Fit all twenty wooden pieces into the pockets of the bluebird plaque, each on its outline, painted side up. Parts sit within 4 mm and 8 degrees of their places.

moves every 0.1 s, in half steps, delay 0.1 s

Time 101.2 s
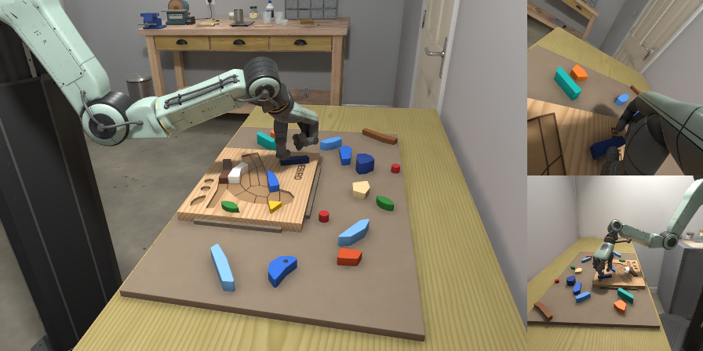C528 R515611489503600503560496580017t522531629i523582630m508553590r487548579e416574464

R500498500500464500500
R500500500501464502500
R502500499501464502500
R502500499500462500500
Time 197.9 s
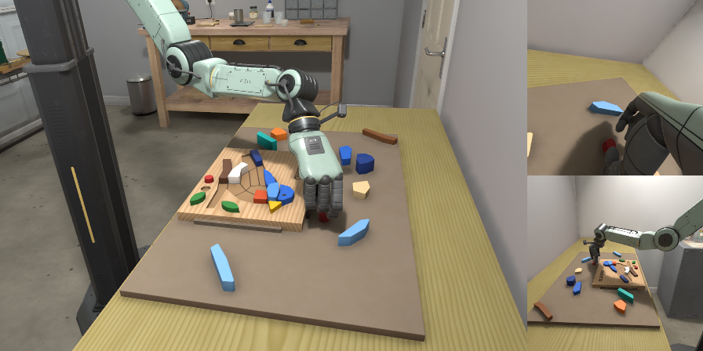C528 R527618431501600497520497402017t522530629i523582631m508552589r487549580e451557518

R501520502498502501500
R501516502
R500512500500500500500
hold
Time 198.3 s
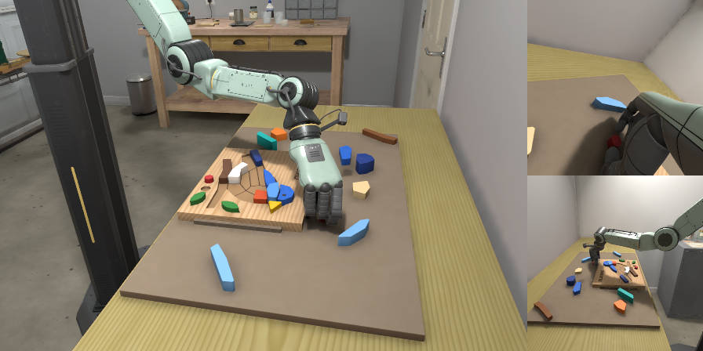C528 R527622431501600496520496402017t522530629i523582631m508552589r487549580e451557517

hold
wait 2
Rt500502500i500497500
Rt500504500i500494500
Rt500504500
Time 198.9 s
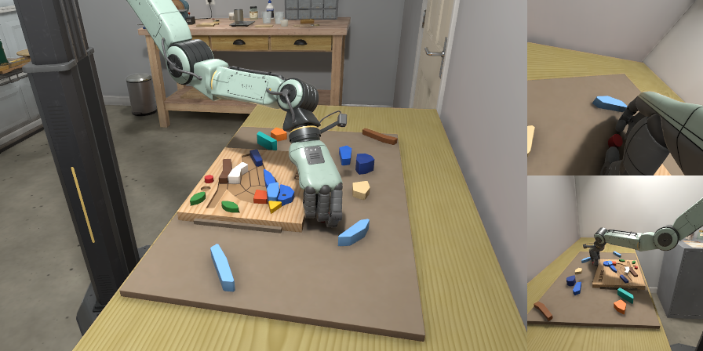C528 R527622431501600496520496402016t522531629i523581631m508552589r487549580e451557517

Rt500504500i501494500
Ri501494500
Ri501494500
Ri500497500
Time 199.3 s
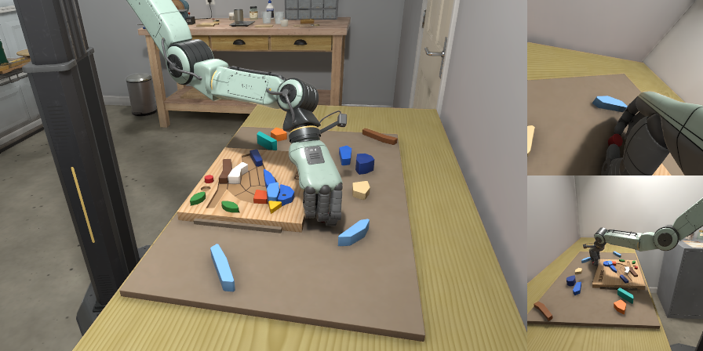C528 R527622431501600496520496402008t522535629i524573631m508552589r487549580e451557517

Rt500500498i500498498r500500499
Rt501503497i501497497m500500497r500500497
Rt501505497i501495497m500500496r500500496
Ri501496498
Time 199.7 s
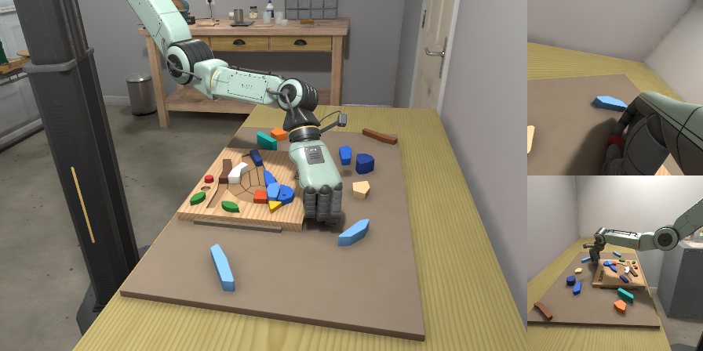C528 R527622431501600496520496402007t522536628i524572630m508552588r487549578e451557517

Rt500505499i501494498m500500496r500500497
Rt500504499m500500496r500500497
Rm500500496r500500497
Rm500500496r500501497
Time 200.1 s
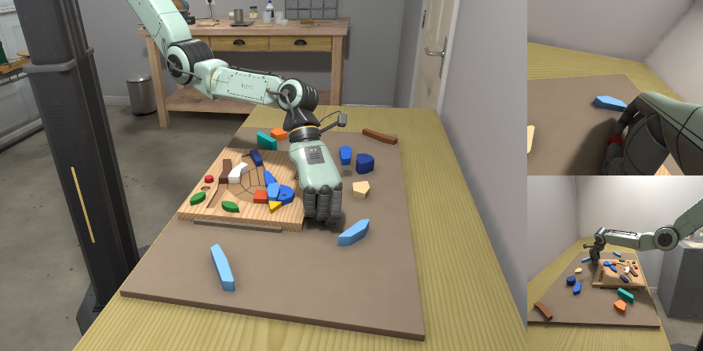C528 R527622431501600496520496402006t522537628i524572631m508552583r487549574e451557517

R500496500m500500496r500501497
R500488500
R498478501m500501497r500501497
R495466504500498500500
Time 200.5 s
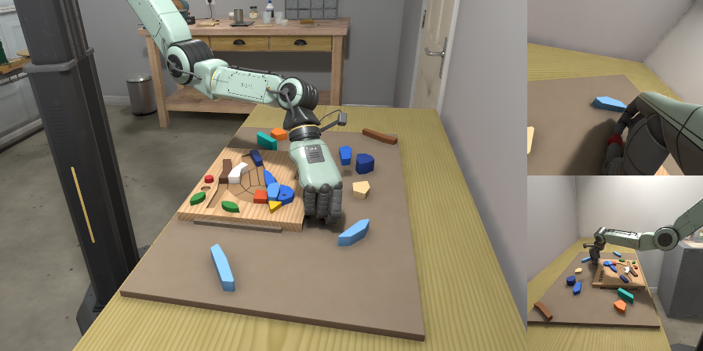C528 R527620431501600496520496402006t522537628i524572631m508552578r487550571e451557518

R485456507500496500500
R469456514500494500500m500501499r500501498
R450466522500490500500
R434482530500484500500
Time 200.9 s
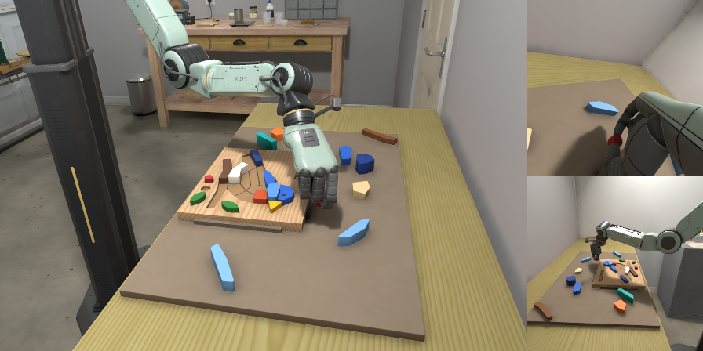C528 R522611433501600496524496403007t522537628i524572631m508554576r487551568e444564522

R419496535501480502500
R409502538503478501500
R403502540502478499500
R402502542500478500500
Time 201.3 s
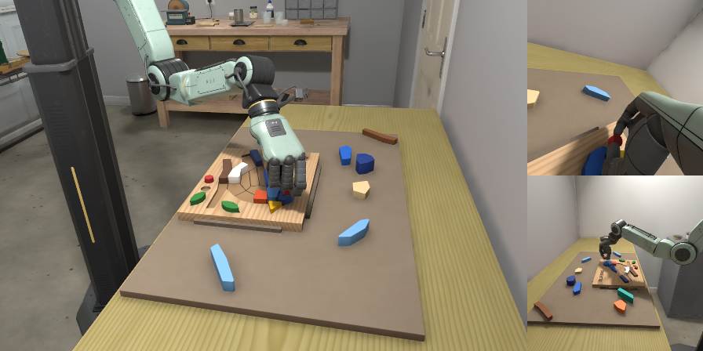C528 R504610441502600496538496408007t522537628i524572631m508554576r487551567e427574532

R403502544501478502500
R403502544503478501500
R406502541503478501500
R411502537503480501500
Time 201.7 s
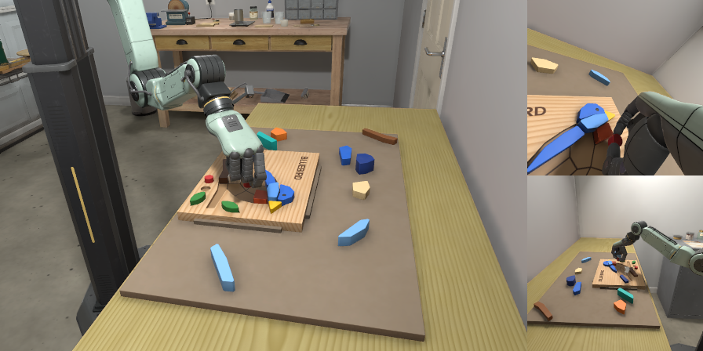C528 R482610450503600496553495415007t522537628i524572631m508554576r487551567e412580544

R421504534503482501500
R435504527501484502500
R450506520501488502500
R467508515
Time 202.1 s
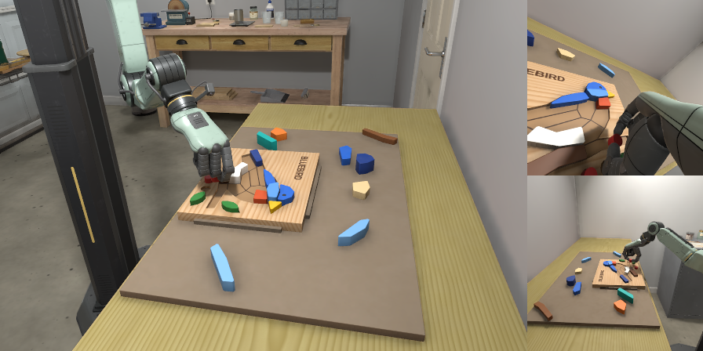C528 R466610457503600496564496423007t522537628i524572631m508554576r487551567e404582552

R480508509502496499500
R489508504
R496506499
R500504500501500502500
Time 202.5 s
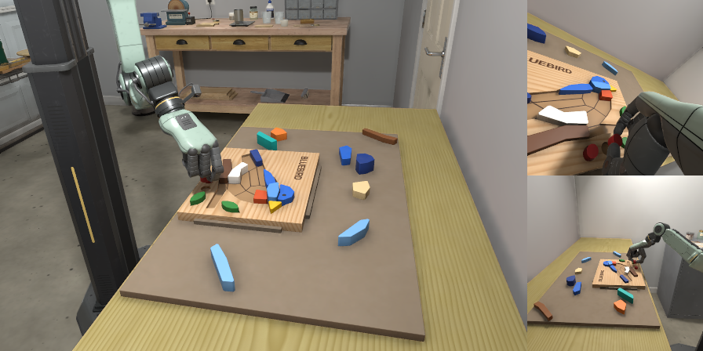C528 R462612459503600497566496425007t522537628i524572631m508554576r487551567e403582554

hold
R500500500
hold
hold
R501504502498500501500
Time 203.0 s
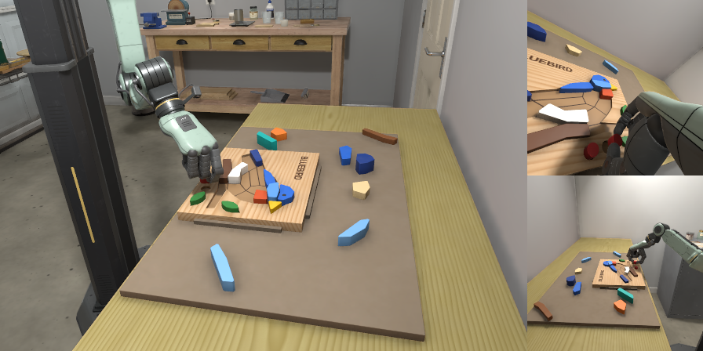C528 R462612459502600498566497425007t522537628i524572631m508554576r487551567e403582554

R501508502
R499508503498500501500
R498508501
R500510500
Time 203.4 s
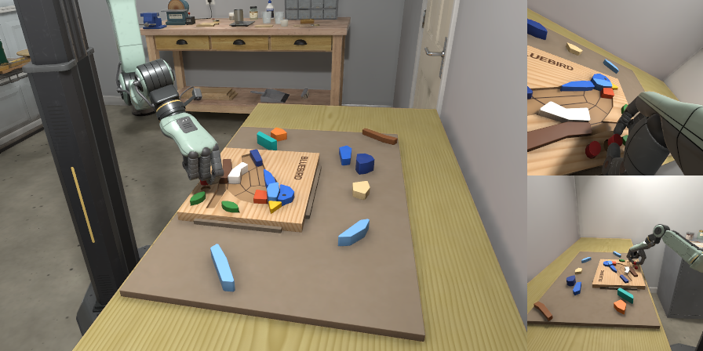C528 R462614459502600496566496425007t522537628i524572631m508554576r487551567e402582555

R500512500
R500512500
R500510500
R500508500
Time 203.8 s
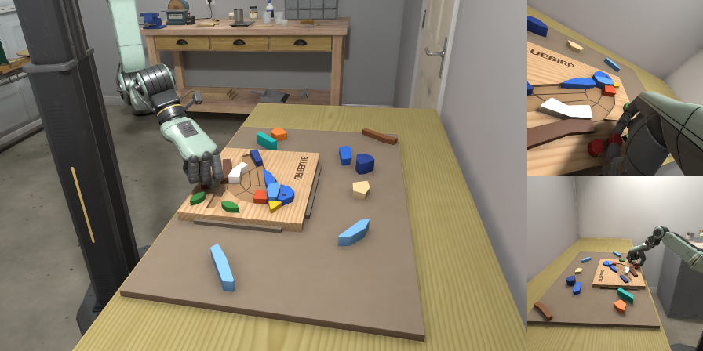C528 R462616459502600496566496425007t522537628i524572631m508554576r487551567e402582556

R500508500
hold
R500502500
hold
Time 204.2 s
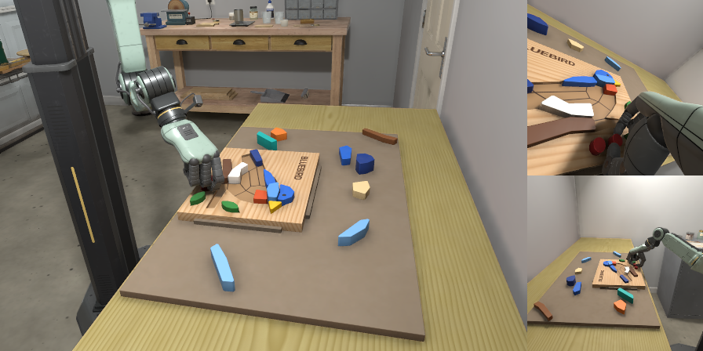C528 R462618459502600496566496425007t522537628i524572631m508554576r487551567e402582556

hold
R500502500t501503499
Rt500501500i500498499
Rt500499500i500501500
hold
Ri500501500
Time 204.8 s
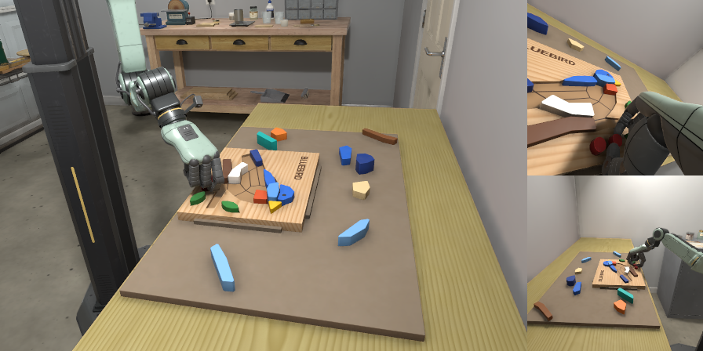C528 R462618459502600496566496425008t523536629i524573631m508554576r487551567e402582556

Rt500499500
Rt500497500i500502500
Rt500495500i500504499
hold
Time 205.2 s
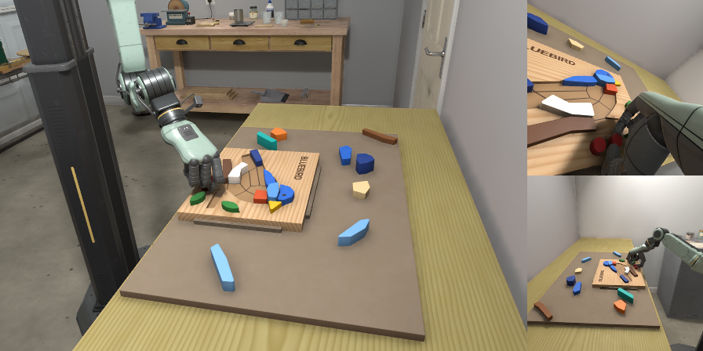C528 R462618459502600496566496425011t523534629i524575631m508554576r487551567e402582556

Rt499500500m500499506r500498505
R500496500t500498500i499505500m500498509r500499506
R501492502i499505500m500498509r500499506
R501482502t500498500m500500507r500499507
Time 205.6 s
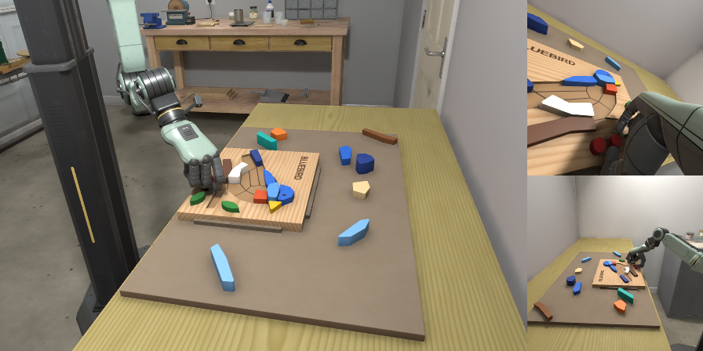C528 R462617459502600496566496425016t522531629i524580630m508552583r487550572e402582556

R500472500500498500500m500501505r500499506
R508474499500492500500r500499505
R516484503500486500500
R528492503500480500500
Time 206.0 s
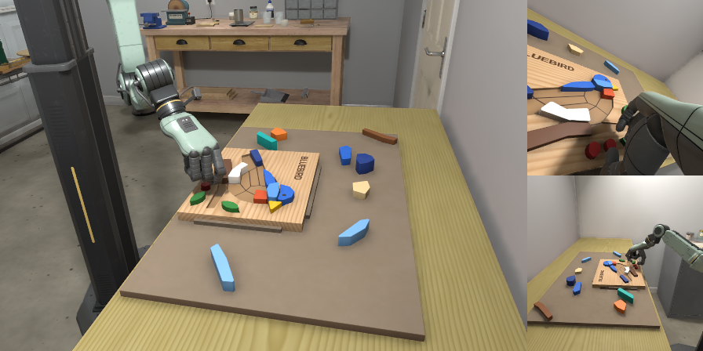C528 R463612459502600496569496428019t522529629i523583630m508553589r487549579e403582554

R537496505502472499500
R544500507502466499500
R546500506500464500500
R549500507500462500500
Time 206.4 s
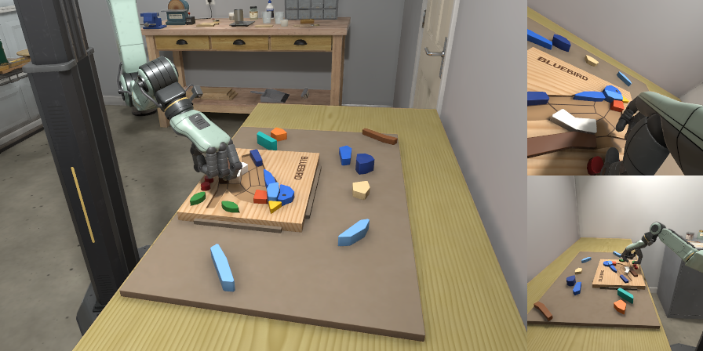C528 R472612461503600497584496445019t522529629i523583630m508553589r487549579e407581547

R549498507501462497500
R549500507501462497500
R549500507502462499500
R549500507502464499500
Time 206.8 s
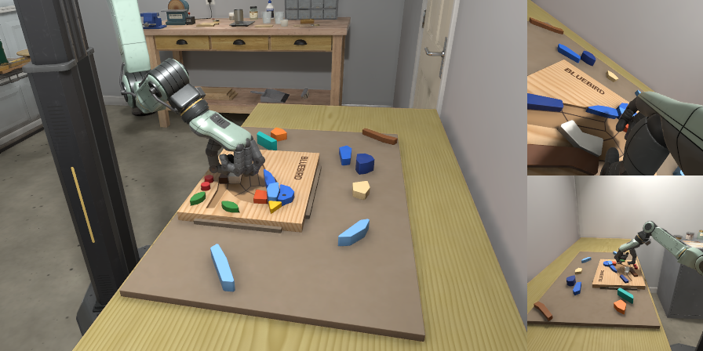C528 R483612462504600498596496472019t522529629i523583630m508553589r487549579e412579538

R548500506500464500500
R546498506500464500500
R542498507501466497500
R535500505501472497500
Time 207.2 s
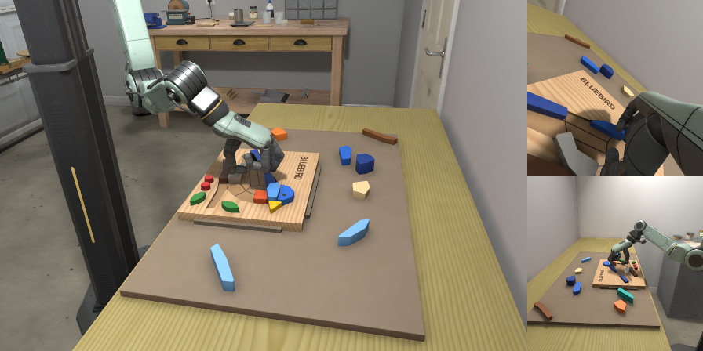C528 R493612464504600499600496500019t522529629i523583630m508553589r487549579e419576530

R528500503500478500500
R520500504500486500500
R513500502500492500500
R506500500500494500500
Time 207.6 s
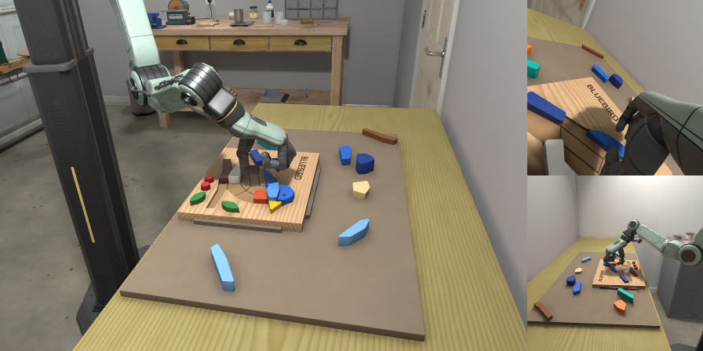C528 R499612465504600500599496515019t522529629i523583630m508553589r487549579e423573526

R503502501
hold
hold
hold
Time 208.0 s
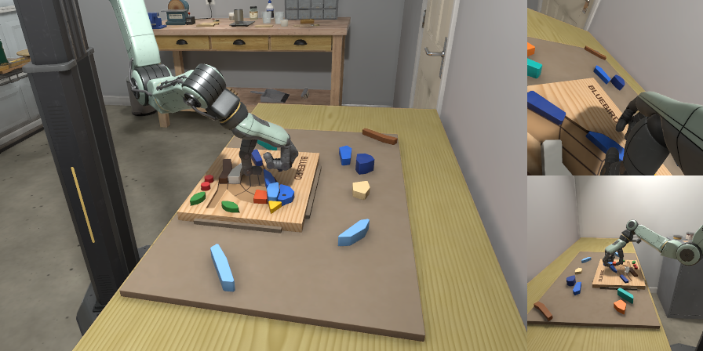C528 R500612465504600501598496517019t522529629i523583630m508553589r487549579e423573525

R500508500
R500516500
R501520502
R501522502
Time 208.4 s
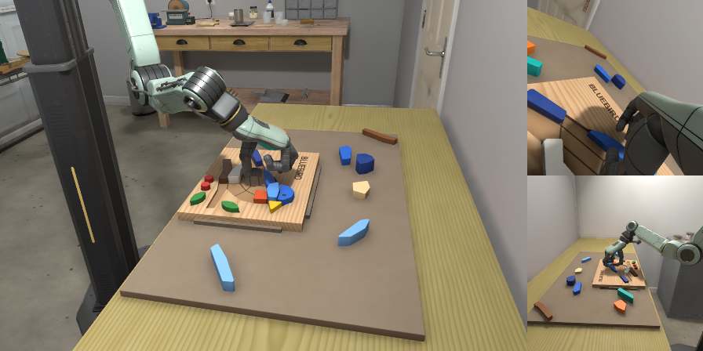C528 R500615465504600500598496517019t522529629i523583630m508553589r487549579e423573526

R500518500
R500510500
hold
hold
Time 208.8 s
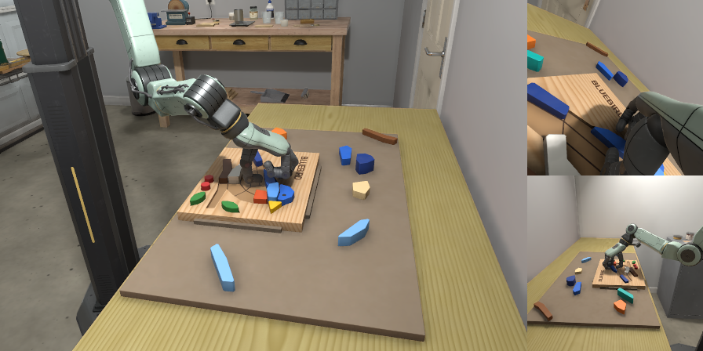C528 R500618465504600501599496517019t522529629i523583630m508553589r487549579e422574526

R500500500
hold
Rt500502500i500499500
Rt500505500i500495500
hold
Rt500504500i500495500
Ri500495500
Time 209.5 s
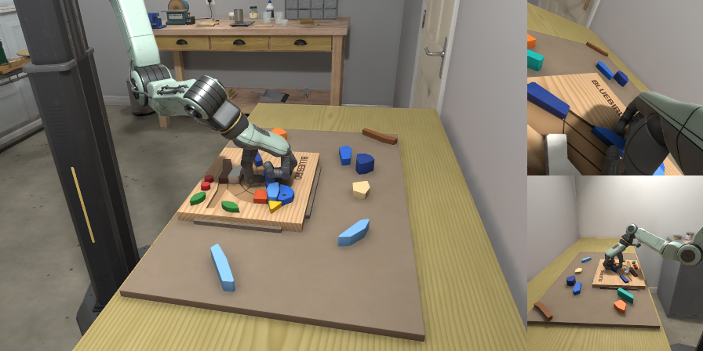C528 R500618465504600500598496517012t522534629i523578630m508553589r487549579e422574526

hold
Rt500502500i501495500
Rt500503500i501495500
Rt500499500i500500501
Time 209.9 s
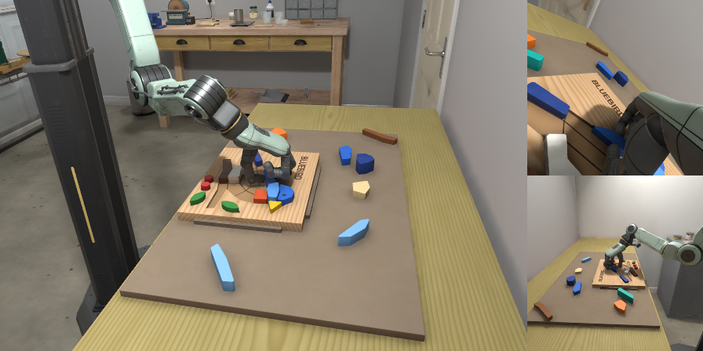C528 R500618465504600500599496517008t522536629i524573631m508553589r487549579e422574526

Rt500500499i500499499
Rt500503498i500497498m500500497r500500497
Rt501505498i501495497m500500496
Rr500500496
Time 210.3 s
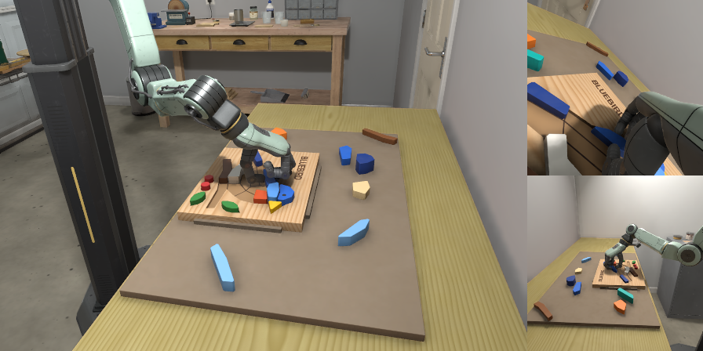C528 R500618465504600500599496517007t522536628i524573630m508553587r487549577e422574526

Rt501505499i501494498m500500496r500500497
Rm500500496r500500497
Rr500500497
Rt500506498m500500496r500501497
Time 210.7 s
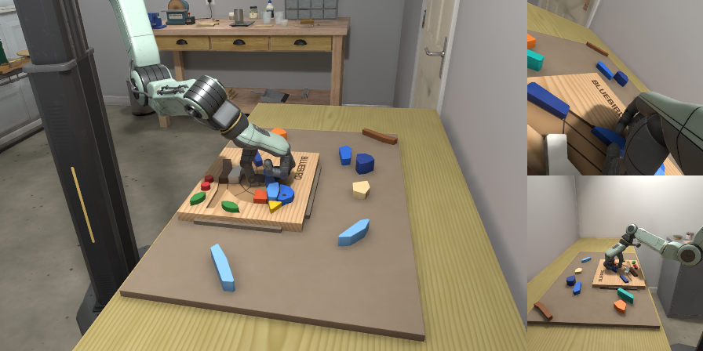C528 R500618465504600500598496517007t523536629i524572631m508553582r487549573e422574526

hold
R500498500m500500496r500501497
R502496499
R506498498m500501497r500501497
